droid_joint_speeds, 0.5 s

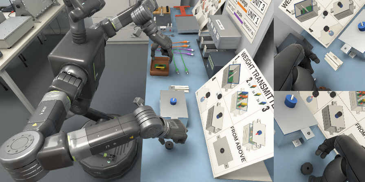R joints -20 106 33 112 104 -50 -2, 476 -336 69, 0 0 -100, 86 52 0, 48, tips 14 15 125, 24 77 125, 6 78 125, -10 40 66, -21 39 60. L joints 121 29 -79 119 81 -91 76, 428 25 173, -1 1 -100, -97 25 1, 43, tips 15 -7 124, 15 -86 126, 6 -44 74, -10 -40 66, -22 -39 59. Torso joints 181. Base. Camera 429 -681 669, -13 69 -71, 99 13 -6

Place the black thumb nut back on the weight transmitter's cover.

[-0.05, -0.01, -0.03, 0.02, -0.05, 0.08, 0.01, 0.50, 0.000, 0.000, 0.000, 0.000, 0.000, 0.000, 0.000, 0.000, 0.000, 0.000, 0.000, 0.000, 0.000, 0.000, 0.000, 0.00, 0.00, 0.00, 0.00, 0.00, 0.00, 0.00, 0.55, 0.000, 0.000, 0.000, 0.000, 0.000, 0.000, 0.000, 0.000, 0.000, 0.000, 0.000, 0.000, 0.000, 0.000, 0.000, 0.000, 0.000, 0.000, 0.000]
